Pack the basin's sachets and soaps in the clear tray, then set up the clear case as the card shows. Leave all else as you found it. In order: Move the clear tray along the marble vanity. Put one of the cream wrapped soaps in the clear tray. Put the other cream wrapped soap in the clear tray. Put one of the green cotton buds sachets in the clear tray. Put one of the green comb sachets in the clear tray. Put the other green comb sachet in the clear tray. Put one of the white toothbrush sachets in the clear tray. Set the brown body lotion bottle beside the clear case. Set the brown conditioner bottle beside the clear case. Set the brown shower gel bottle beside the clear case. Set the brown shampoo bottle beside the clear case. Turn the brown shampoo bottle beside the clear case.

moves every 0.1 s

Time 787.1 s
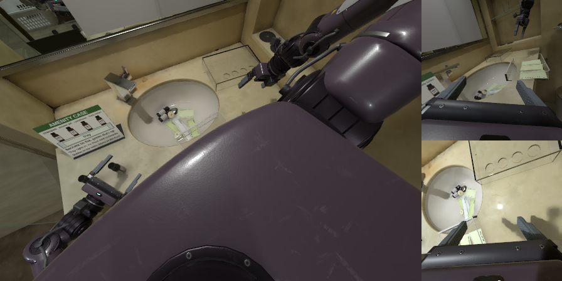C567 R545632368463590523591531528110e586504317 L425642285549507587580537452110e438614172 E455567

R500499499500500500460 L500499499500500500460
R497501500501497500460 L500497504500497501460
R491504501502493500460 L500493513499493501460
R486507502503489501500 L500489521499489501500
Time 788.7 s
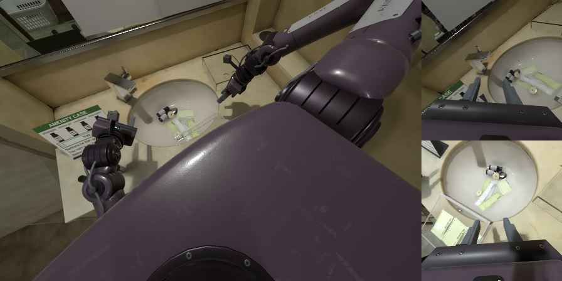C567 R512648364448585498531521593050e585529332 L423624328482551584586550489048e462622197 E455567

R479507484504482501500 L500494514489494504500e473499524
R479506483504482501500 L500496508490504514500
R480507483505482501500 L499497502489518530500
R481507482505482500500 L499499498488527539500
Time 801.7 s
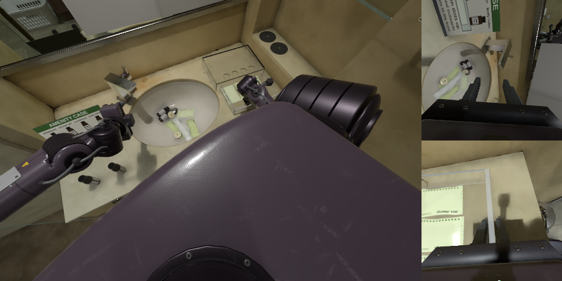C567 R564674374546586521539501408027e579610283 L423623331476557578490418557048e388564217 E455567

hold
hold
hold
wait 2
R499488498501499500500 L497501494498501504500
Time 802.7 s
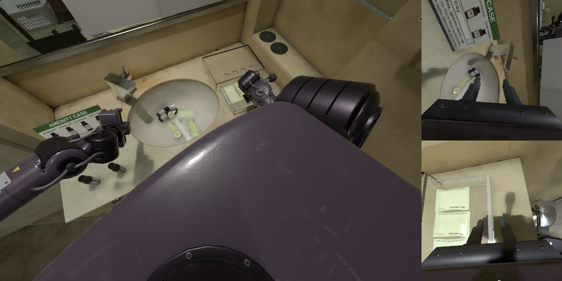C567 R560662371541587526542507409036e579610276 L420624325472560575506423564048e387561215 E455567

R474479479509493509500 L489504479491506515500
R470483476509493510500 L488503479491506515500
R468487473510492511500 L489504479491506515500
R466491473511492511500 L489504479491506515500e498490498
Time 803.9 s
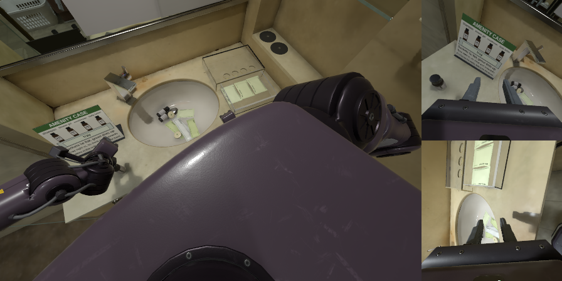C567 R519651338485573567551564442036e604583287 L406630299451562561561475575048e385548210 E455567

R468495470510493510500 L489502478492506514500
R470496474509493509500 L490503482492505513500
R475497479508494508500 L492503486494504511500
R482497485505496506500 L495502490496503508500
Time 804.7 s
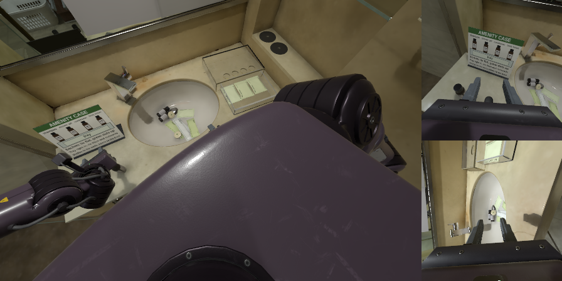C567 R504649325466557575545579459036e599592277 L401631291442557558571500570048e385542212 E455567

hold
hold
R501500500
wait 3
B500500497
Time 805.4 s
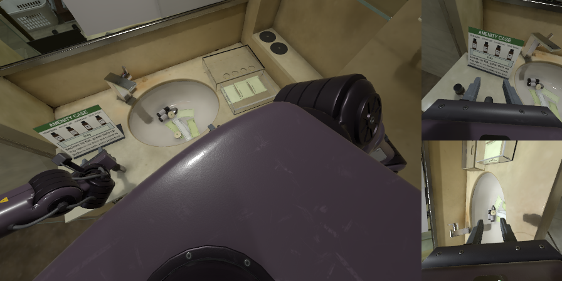C567 R504649325466558574545579459036e599592277 L401631291442557558571500570048e385542212 E455567

B501500491
B502501484
B503501476
R500500500 B504501469
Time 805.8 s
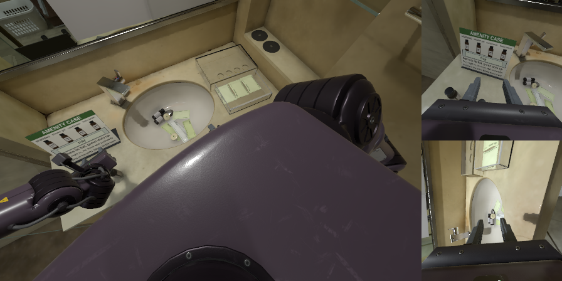C567 R504649325466558574545579459036e598592279 L401631291442557559571500570048e386542211 E455567

B504502463
B505502456
B506502450
L501499499 B507502444
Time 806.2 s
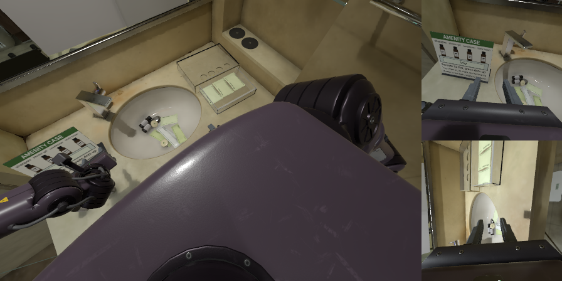C567 R504650325466558575545579459036e599592278 L401631291442557559571500570048e385542212 E455567

B507502439
B508502434
B508502430
B509503427
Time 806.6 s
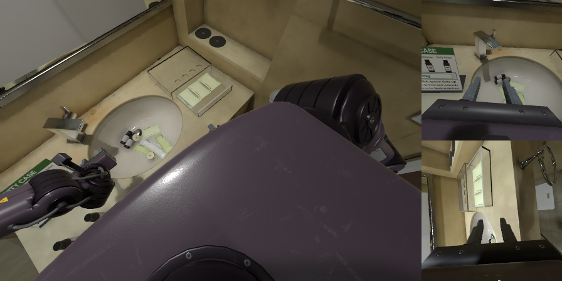C567 R504650325466558574545579459036e599592277 L401631291442557558571500570048e385542212 E455567

B509503424
B509503422
B509503420
B510503419
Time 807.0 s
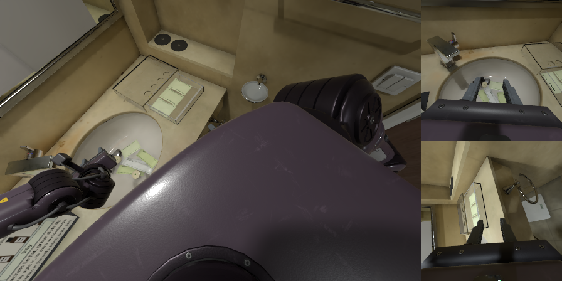C567 R504650325466558574545579459036e598592280 L401631291442557558571500570048e386542208 E455567

B510502418
B510502419
B509503420
B509503422
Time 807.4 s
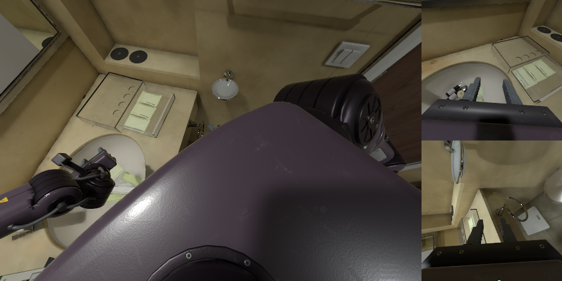C567 R504650325466558574545579459036e599592277 L401631291442557558571500570048e385542212 E455567

B509503424
B509503427
B508502430
B508502435
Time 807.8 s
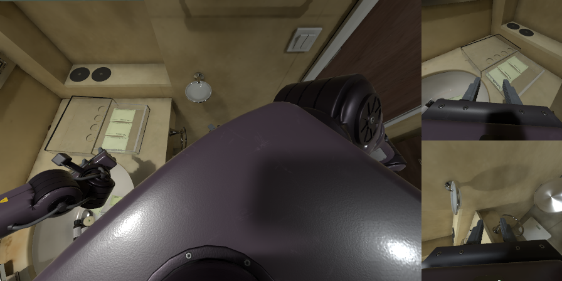C567 R504650325466558574545579459036e598592279 L401631291442557558571500570048e386542209 E455567

B507502440
B506502445
B506502450
B505502456
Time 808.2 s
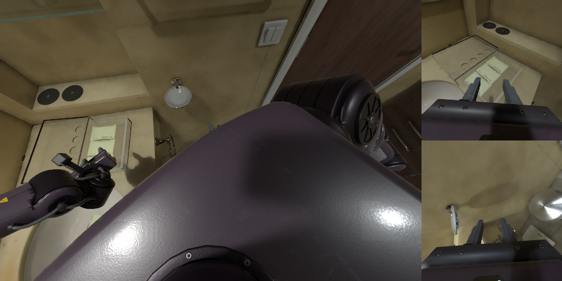C567 R504650325466558574545579459036e598592279 L401631291442557558571500570048e386542210 E455567

B504502463
B504501470
B503501477
B502501484
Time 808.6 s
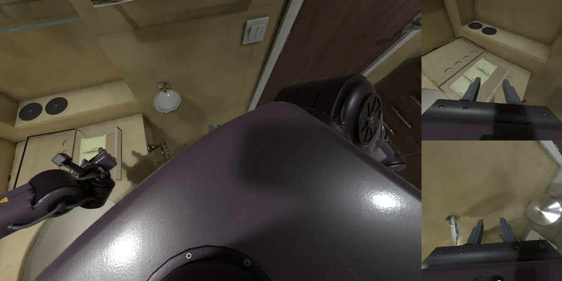C567 R504650325466558574545579459036e599592278 L401631291442557558571500570048e386542211 E455567

B501500491
hold
hold
hold
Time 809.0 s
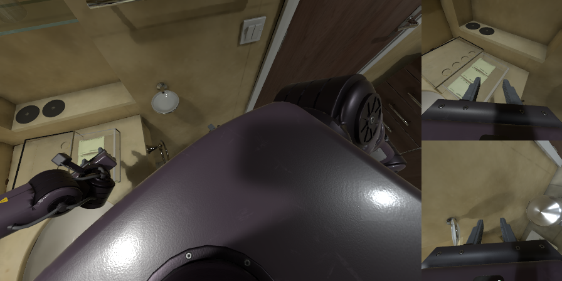C567 R504650325466558574545579459036e599592277 L401631291442557558571500570048e385542212 E455567

R500501499 L500501499
R500507499e499509500 L500508499e500508501
R500515500e500516500 L501515500e500517499
R501517500e500519501 L501517499e500520498
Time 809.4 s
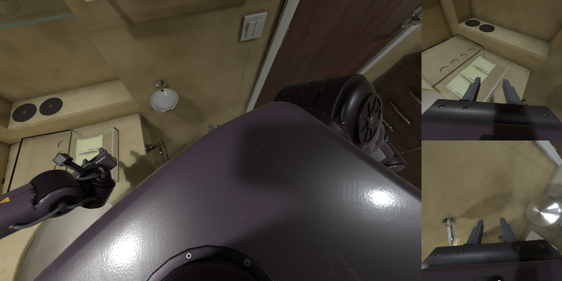C567 R504650325466558574545579459036e599592277 L401632291442557558571500570048e385543212 E455567

R501513499e500515501 L500512499e500515499
R501506499e500508500 L500506499e500507500
L501501499
hold
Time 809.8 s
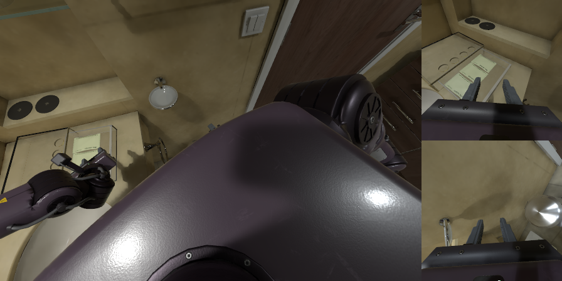C567 R504649325466558574545579459036e599592277 L401631291442557558571500570048e385542212 E455567

R500500499
hold
E501500
E511498
E532495
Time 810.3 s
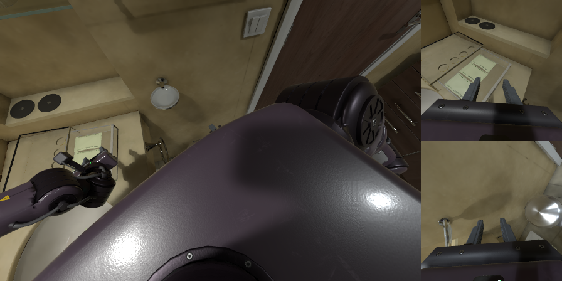C567 R506649325468558575544579458036e600592275 L402631293444557560573500568048e385542215 E457567

E560491
E589487
E616483
E637480
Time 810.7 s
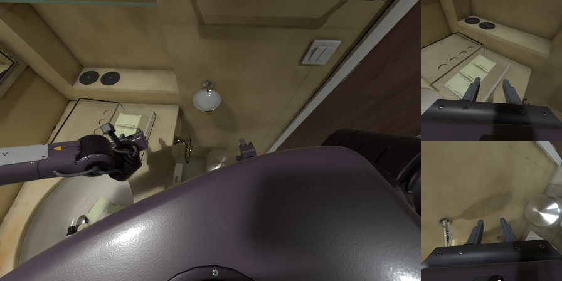C563 R541650315500558582524579444036e608593232 L433632327472557577594500534048e386543261 E480563

E653478
E661477
E663476
E657477
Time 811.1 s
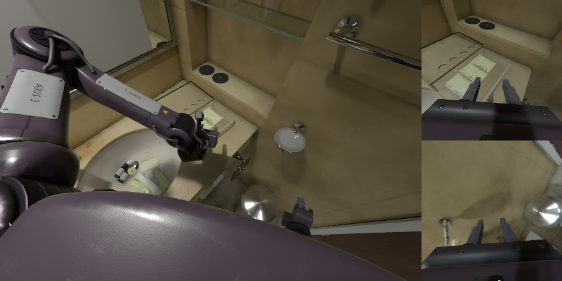C558 R581652276548558567487579440036e587595169 L500634348522557579596500474048e424545322 E515558

E644479
E625482
E600485
E571490
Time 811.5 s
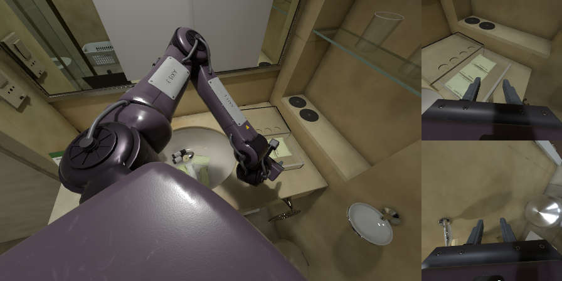C553 R592654220578558526455579459036e534596130 L568635326564557551562500422048e492547349 E551553

hold
hold
hold
hold
hold
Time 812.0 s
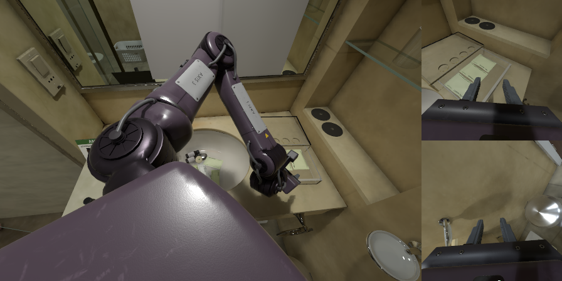C552 R591654211580558518451579464036e525597127 L577635319569557545555500416048e503547350 E557552

hold
hold
L489506504498496501500
L479514508495492502500
L470519511493490503500
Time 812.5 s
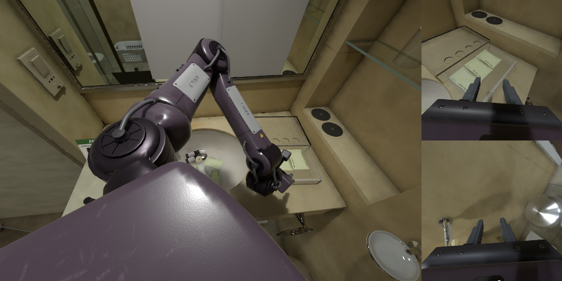C552 R591654211580558518451579464036e524597127 L571640321564561547561497421048e499551351 E557552

L464523514492488504500
L461526515491486504500
L460527515491485504500
L459528515491485504500
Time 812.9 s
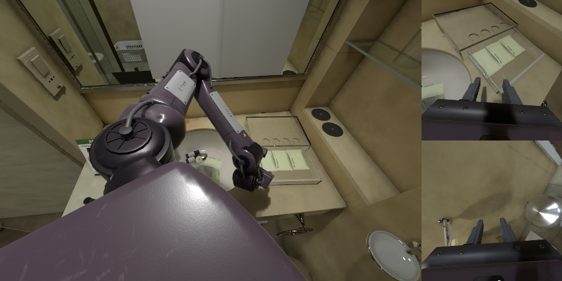C552 R591654211580558518451579464036e525597127 L554652328549571550577492437048e487558354 E557552

L458528515491485504500
L459528514490486505500
L459528514490486505500e466507500
L460529514491485504500e462513497
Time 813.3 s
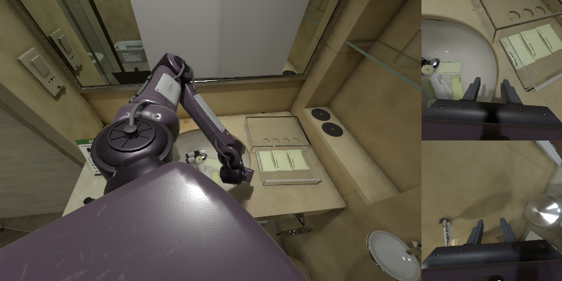C552 R591654211580558518451579464036e525597127 L536665335532582548590489458048e473561354 E557552

L461529513491485504500e465513495
L462530512491485504500e474510495
L462532512491486504500
L463532512490486504500
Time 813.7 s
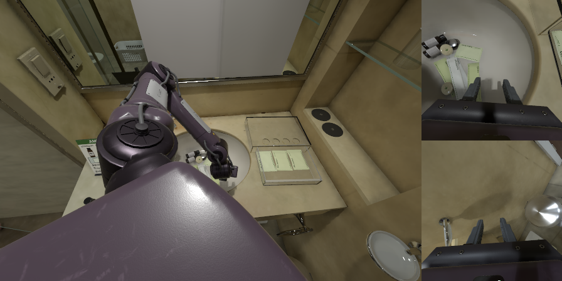C552 R591654211580558518451579464036e525597127 L519679340517589541598491481048e461565352 E557552

L464532511490485505500
L464532511491485505500
L464532510491486504500
L465530510491486504500
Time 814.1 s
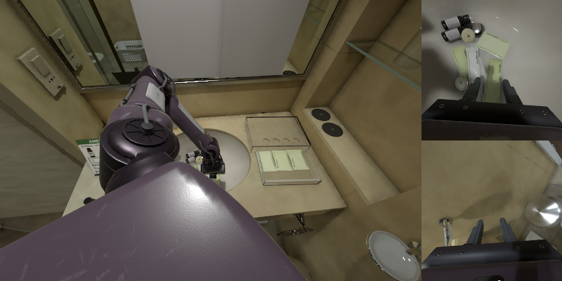C552 R591654211580558518451579464036e525597127 L503694345502595530600497504048e458568351 E557552

L468528509491487504500
L473524507493489503500
L479518506495491503500
L489509503497495502500
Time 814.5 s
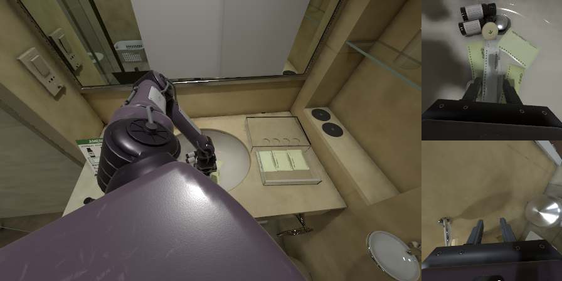C552 R591654211580558518451579463036e525597127 L492704349493598520598503520048e459571350 E557552

hold
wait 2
L499499499
L499500500499500500500
L499506501496500499500
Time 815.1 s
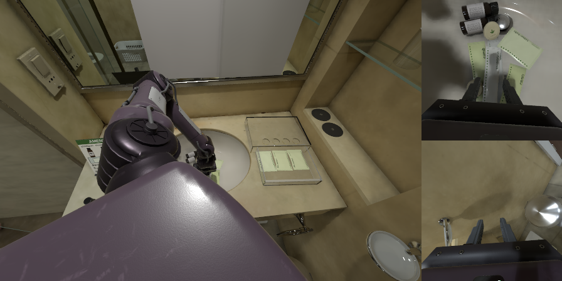C552 R591654211580558518451579464036e525597127 L492704349493598519598503520048e459571351 E557552

L499512502491500498500
L498517502487499497500
L498519503485498496500
L500517501484499496500e511510499
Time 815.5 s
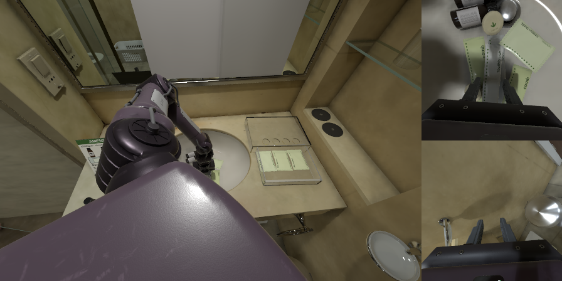C552 R591654211580558518451579464036e525597127 L492710350496600504598503521048e461574350 E557552

L500514499486499497500e513510499
L501509498489499497500
L500505497493500498500
L500502498497500499500
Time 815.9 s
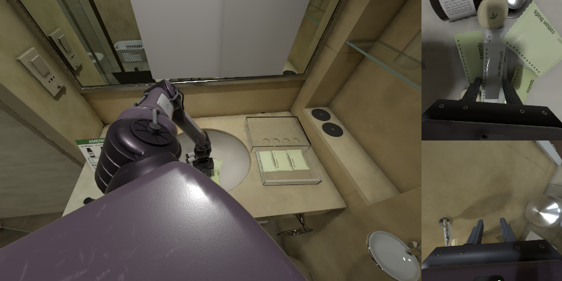C552 R591654211580558518451579463036e525597127 L492716350501599483598502522048e465577349 E557552

hold
L500499499
L500499499500500500460
L500499499500500500460
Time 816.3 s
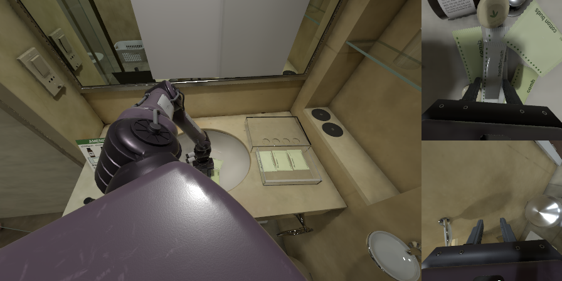C552 R591654211580558518451579463036e525597127 L492717350502598482598502522048e465578349 E557552

L500499499500500500460
hold
hold
L500499500500500500466
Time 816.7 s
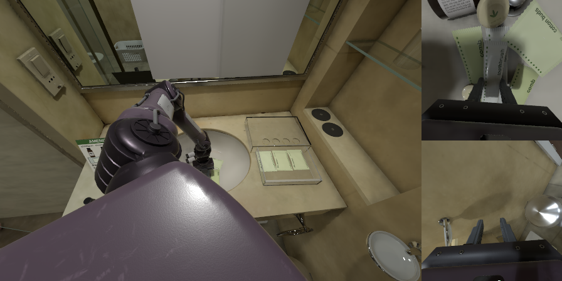C552 R591654211580558518451579463036e525597127 L492717350502598482598502522027e465578349 E557552

hold
hold
hold
L499499499501500500497
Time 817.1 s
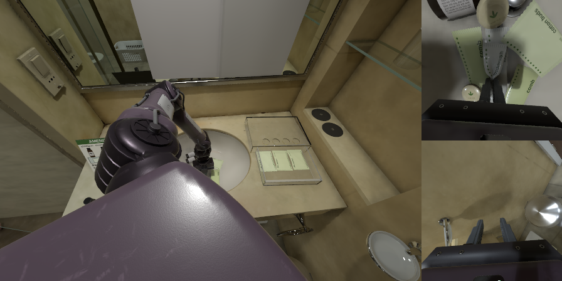C552 R591654211580558518451579464036e525597127 L492717350502598482598502522005e465578349 E557552

hold
L500499499500500500505
hold
hold
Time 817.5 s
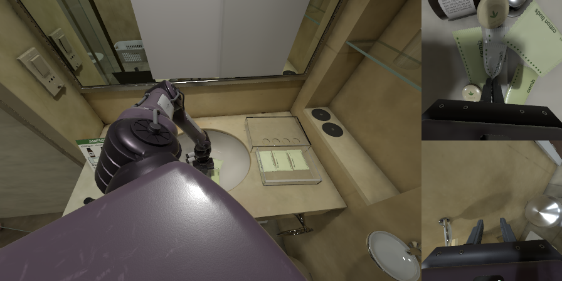C552 R591654211580558518451579464036e525597127 L492716350501598482598503522004e465578349 E557552

hold
hold
hold
hold
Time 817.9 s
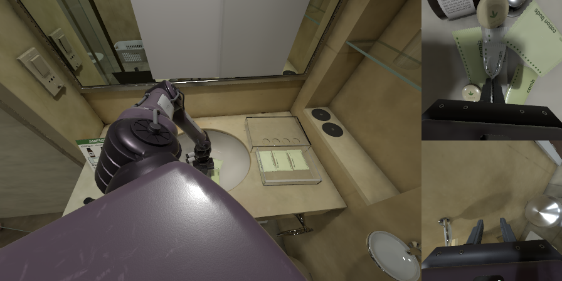C552 R591654211580558518451579464036e525597127 L492716350502598482598502522003e465578349 E557552

hold
hold
L500500498
L501500498
hold
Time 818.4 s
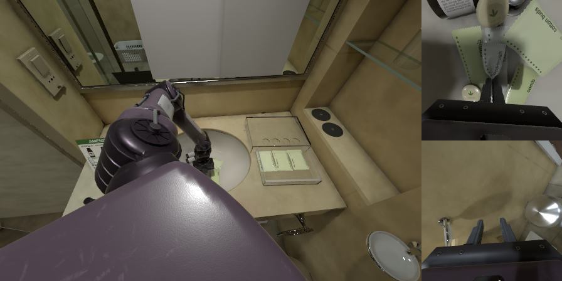C552 R591654211580558518451579464036e525597127 L492717349501598482598502522003e465578349 E557552

hold
hold
hold
L500491500502500500500
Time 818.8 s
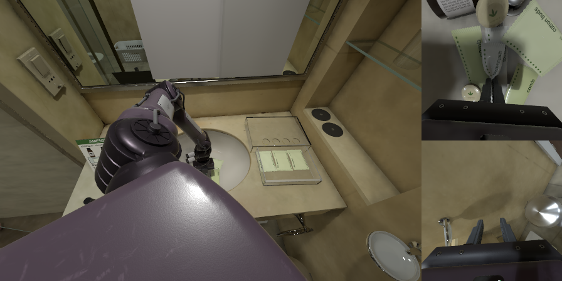C552 R591654211580558518451579463036e525597127 L492716350501598483598502522003e465578349 E557552

L499482501504500501500
L499473501506500502500
L499468501508500502500
L499467501509500502500
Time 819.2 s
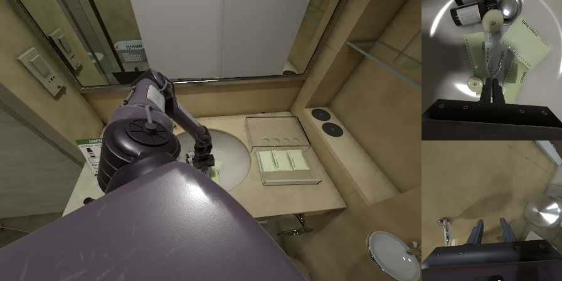C552 R591654211580557518451579464036e525597127 L492704351499600493597503522003e458570351 E557552

L499472501508500502500
L500484500505500501500
L500495500
hold
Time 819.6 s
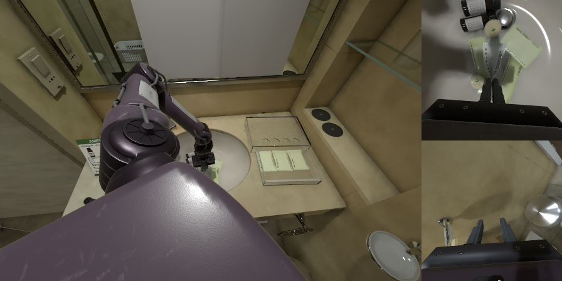C552 R591654211580558518451579463036e525597127 L492698351498600499597502522003e453565350 E557552

hold
hold
hold
hold
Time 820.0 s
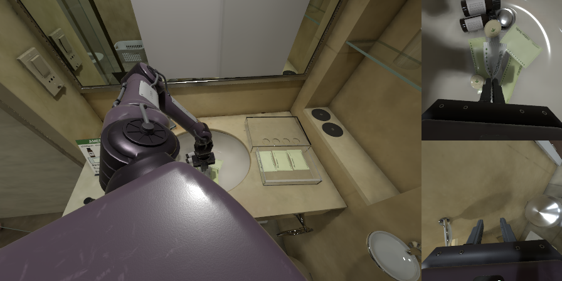C552 R591654211580557518451579464036e525597127 L492698351498600499597502522003e453565350 E557552

hold
hold
hold
hold
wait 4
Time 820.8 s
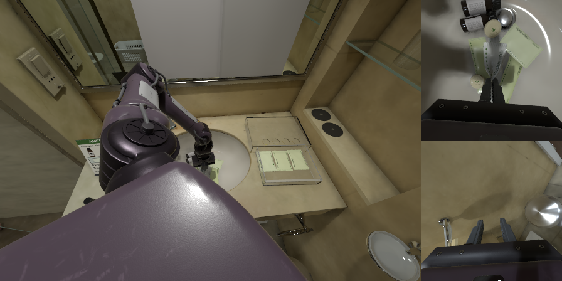C552 R591654211580558518451579464036e525597127 L492698351498600499597503522003e453565350 E557552

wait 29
L501497499501501500500
L505490498501505499500
L511482497502509498500
L517475495503512498500
